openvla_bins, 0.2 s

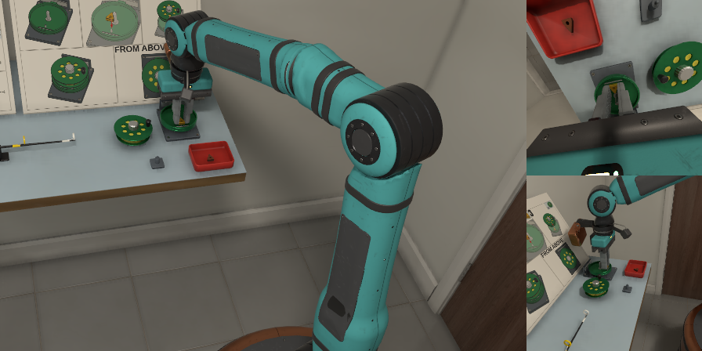R -186 -133 1497, -16 69 70, -94 12 -33, 13. Camera 1030, 16 -69 -70

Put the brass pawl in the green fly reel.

127 130 130 128 128 128 0
